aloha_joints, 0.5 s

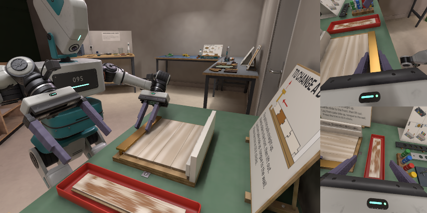R joints 104 62 -84 127 -113 73 58, 527 -201 120, 73 15 -67, 21 -98 0, 127. L joints 55 47 -43 110 -84 70 -27, 471 64 35, 16 -76 -63, -98 -21 0, 37. Torso joints 203. Base. Camera 911 -398 368, -56 74 -36, 80 60 -1
[0.961, 0.812, -0.751, 1.925, -1.463, 1.223, -0.464, 0.29, 1.820, 1.076, -1.467, 2.219, -1.974, 1.271, 1.009, 0.99, 0.203, 0.000, 0.000, 0.000]

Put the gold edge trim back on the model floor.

[0.936, 0.813, -0.763, 1.922, -1.482, 1.206, -0.482, 0.00, 1.819, 1.074, -1.468, 2.213, -1.973, 1.270, 1.005, 0.99, 0.202, 0.000, 0.000, 0.000]
